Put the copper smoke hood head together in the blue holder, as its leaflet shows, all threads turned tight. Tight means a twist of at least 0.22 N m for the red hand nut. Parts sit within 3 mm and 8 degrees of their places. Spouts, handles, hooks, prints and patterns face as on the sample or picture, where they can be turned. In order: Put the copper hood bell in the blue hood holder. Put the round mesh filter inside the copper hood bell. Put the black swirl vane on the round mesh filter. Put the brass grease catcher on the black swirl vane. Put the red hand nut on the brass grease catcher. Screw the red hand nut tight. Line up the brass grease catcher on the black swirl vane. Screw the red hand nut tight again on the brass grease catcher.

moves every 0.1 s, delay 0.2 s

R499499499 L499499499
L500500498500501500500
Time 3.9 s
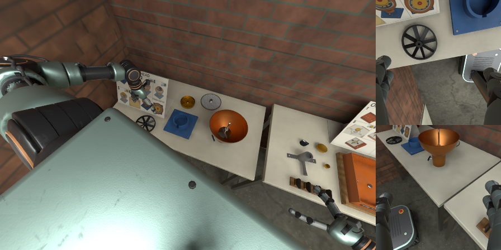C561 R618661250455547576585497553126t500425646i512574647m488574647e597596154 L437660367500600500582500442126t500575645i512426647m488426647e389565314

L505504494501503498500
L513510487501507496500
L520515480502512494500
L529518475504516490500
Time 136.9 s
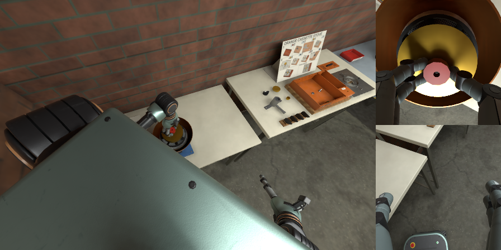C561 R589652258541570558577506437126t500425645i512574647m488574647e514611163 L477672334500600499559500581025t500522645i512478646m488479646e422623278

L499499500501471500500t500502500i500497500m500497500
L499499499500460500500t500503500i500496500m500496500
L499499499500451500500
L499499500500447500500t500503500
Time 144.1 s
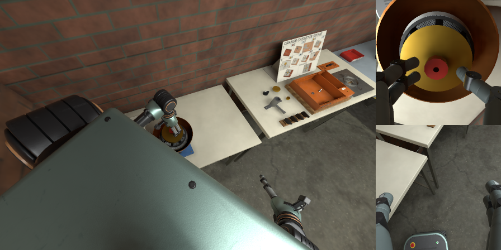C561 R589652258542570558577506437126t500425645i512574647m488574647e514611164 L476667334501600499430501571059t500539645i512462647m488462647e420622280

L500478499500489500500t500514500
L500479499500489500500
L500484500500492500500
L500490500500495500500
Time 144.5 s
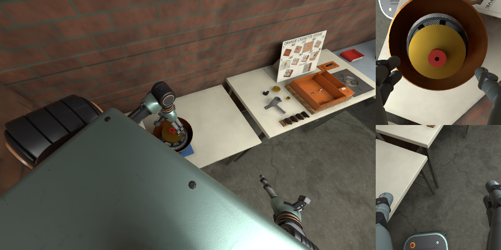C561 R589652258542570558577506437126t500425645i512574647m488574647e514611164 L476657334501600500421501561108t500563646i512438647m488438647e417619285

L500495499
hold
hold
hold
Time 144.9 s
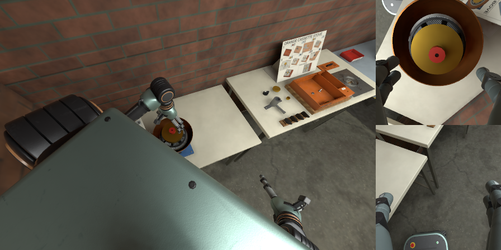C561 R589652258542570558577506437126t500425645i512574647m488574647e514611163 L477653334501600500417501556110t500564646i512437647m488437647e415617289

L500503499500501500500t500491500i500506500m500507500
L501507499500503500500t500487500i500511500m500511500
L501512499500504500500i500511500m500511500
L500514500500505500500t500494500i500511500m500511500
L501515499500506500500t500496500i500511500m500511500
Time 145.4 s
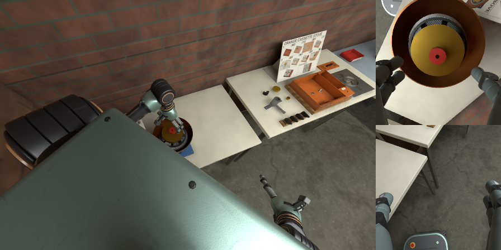C561 R589652258542570558577506437126t500425645i512574647m488574647e514611163 L477656334501600500419501558092t500555646i512445647m488445647e416618287

L501516499500506500500t500496500i500511500m500511500
L501516499500506500500t500494500i500511500m500511500
L500515500501506501500t500492500i500512500m500512500
L500515500501506501500t500491500i500512500m500512500
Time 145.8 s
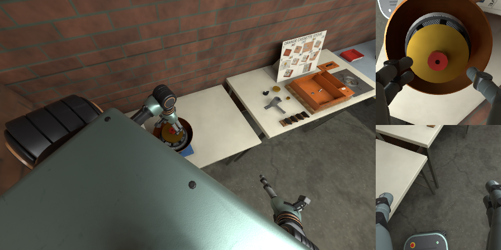C561 R589652258542570558577506437126t500425645i512574647m488574647e514611164 L477663334501600499424501565074t500549646i512458647m488458647e419621283

L501513499500505500500t500492500i500505500m500505500
L501511499500503500500t500489500i500505500m500505500
L500508499t500496500i500502500m500501500
L500506499t500495499i500507499m500507499
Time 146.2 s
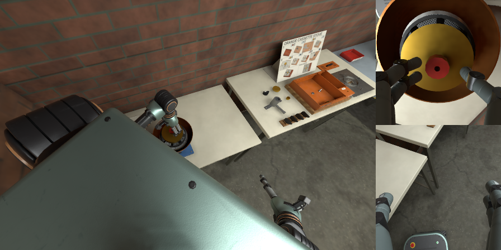C561 R589652258542570558577506437126t500425645i512574647m488574647e514611164 L477669334500600499429500571053t500539646i512469647m488469647e421623279

L500504499t500496500i500502500m500502500
Lt500495500m500501500
L500500500t500494499i500504499m500504499
Lt500498500i500499500m500499500
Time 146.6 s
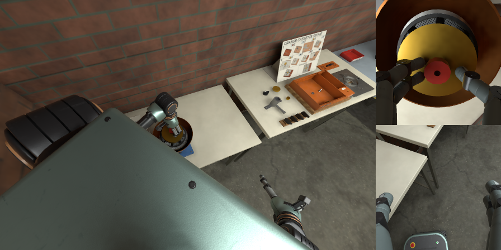C561 R589652258542570558577506437126t500425645i512574647m488574647e514611164 L477672334500600500430500571042t500532645i512473647m488473647e422623278

Li500498500
hold
Lt500496500i500504500m500504500
Lt500495500
Lt500495500m500505500
Lt500495500i500505500m500505500
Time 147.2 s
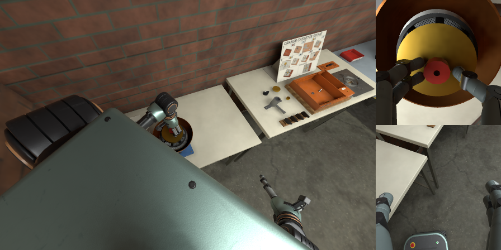C561 R589652258542570558577506437126t500425645i512574647m488574647e514611164 L477672334500600500430500571038t500528645i512473647m488473646e422623278

Lt500495500i500499500m500504500
Lt500499500i500501500m500501500
Lt500492497i500507498m500506498
L500500499t500484494i500514496m500512496
hold
Lt500485494i500513496m500512496
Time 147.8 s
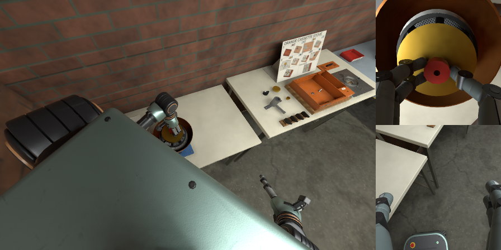C561 R589652258542570558577506437126t500425645i512574647m488574647e514611164 L477672334500600500430500571027t500523645i512477647m488479646e422623278

Lt500482494i500514496m500513496
Lt500480492i500516495m500515495
L500499499500499500500t500478491i500518494m500517494
L500499499500495500500
L500499499500490500500
L500499499500483500500
L500499499500476500500
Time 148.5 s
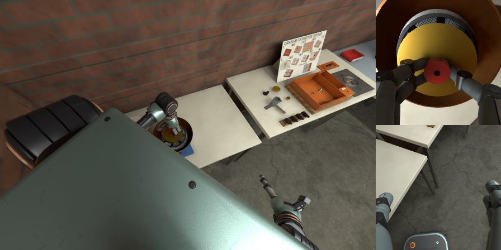C561 R589652258542570558577506437126t500425645i512574647m488574647e514611163 L477672334500600499426500568025t500522645i512478646m488480646e422623278

L500499498500467500500
L501499498500459500500
L501499498500451500500
L501499498500446500500
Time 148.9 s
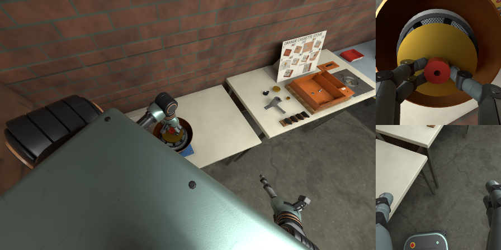C561 R589652258542570558577506437126t500425645i512574647m488574647e515611163 L477672334500600499406500533025t500522645i512478646m488480646e422623278

L502499497500445500500
L503499497500443500500
L503499498500449500500
L502499498500458500500
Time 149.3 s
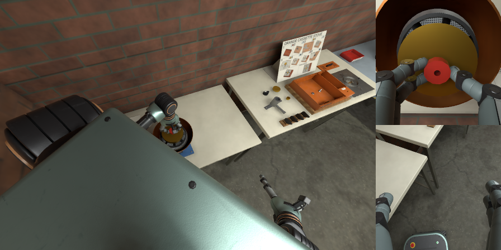C561 R589652258542570558577506437126t500425645i512574647m488574647e515611164 L477672333500600499410500457025t500522645i512478646m488480646e422623278

L502500499500476500500
L502500499500491500500
hold
hold
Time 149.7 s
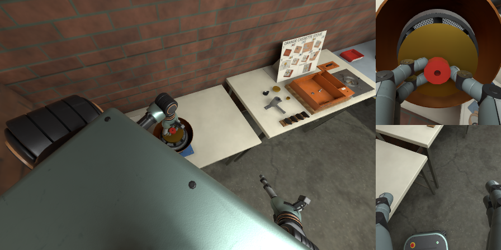C561 R589652258542570558577506437126t500425645i512574647m488574647e515611164 L477672333500600499442499419025t500522645i512478646m488481646e422623277

Lt500487495i500511497m500509497
Lt500498500i500502500m500502500
Lt500501500i500499500m500499500
Lt500502500i500497500m500497500
Lt500503500i500496500m500496500
Lt500505500i500493500m500493500
Lt500515500i500484500m500484500
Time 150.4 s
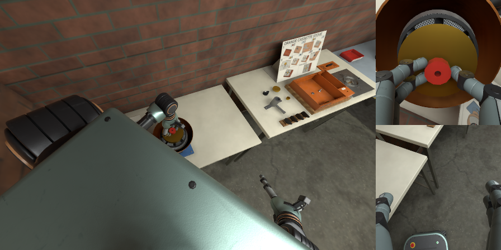C561 R589652258542570558577506437126t500425645i512574647m488574647e515611164 L477672333500600499443499418031t500525646i512476646m488478646e422623277

Lt500523499i500474499m500477500
Lt500526500i500465498m500472500
Lt500523500i500462496m500469498
Lt500525500i500479500m500462495
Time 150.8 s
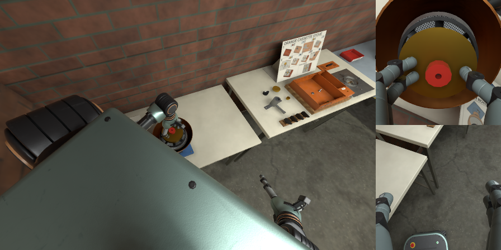C561 R589652258542570558577506437126t500425645i512574647m488574647e514611164 L477672333500600499442500418068t500544645i512456646m488460647e422623277

Lt500524497i500484498m500469494
Lt500526491i500482493m500476491
Lt500520490i500483491m500487492
Lt500510494m500494495
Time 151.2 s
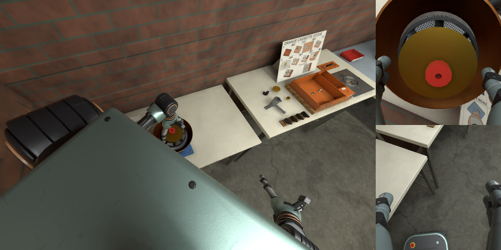C561 R589652258542570558577506437126t500425645i512574647m488574647e514611164 L477672333500600499442499418126t500575644i512424644m488418642e422623277

Lt500505496
Lt500503497
hold
L500499500
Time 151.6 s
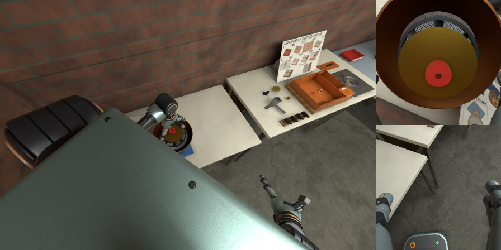C561 R589652258542570558577506437126t500425645i512574647m488574647e514611164 L477672333500600499442499418126t500590636i512410636m488410636e422623277

L500498500501500500500
L500497500
L501496500
L501496500
L500496500t500500501
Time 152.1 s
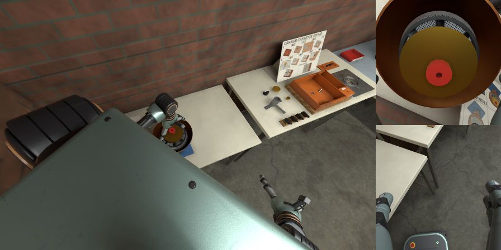C561 R589652258542570558577506437126t500425645i512574647m488574647e514611164 L477671333500600500442500418126t500592634i512410636m488410636e422623277

L500496501
L500496501
L500497500
hold
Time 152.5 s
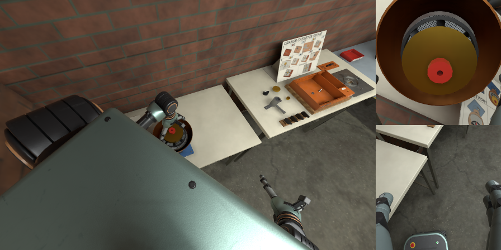C561 R589652258542570558577506437126t500425645i512574647m488574647e514611164 L477670334500600500442500418126t500592635i512410636m488410636e422623278

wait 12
L500500499
L500503499
L500507499
L500512499
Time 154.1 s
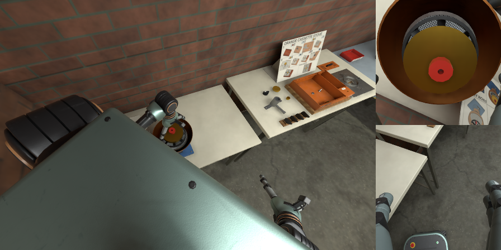C561 R589652258542570558577506437126t500425645i512574647m488574647e514611164 L477669334500600500442500418126t500592635i512410636m488410636e422623278

L500515500
L501517500
L501517499
L500515499
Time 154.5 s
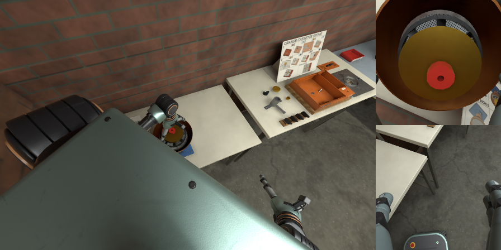C561 R589652258542570558577506437126t500425645i512574647m488574647e514611164 L477675334500600500442500418126t500592635i512410636m488410636e423624276

L500512499
L500510500
L500507500
L500505499
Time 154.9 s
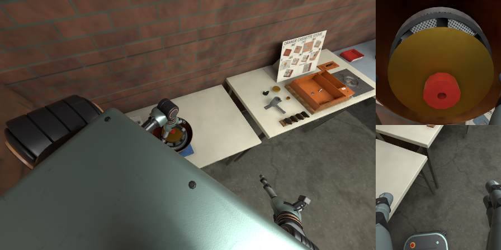C561 R589652258542570558577506437126t500425645i512574647m488574647e514611164 L477681334500600500442500418126t500592635i512410636m488410636e426625274

L500503499
hold
hold
hold
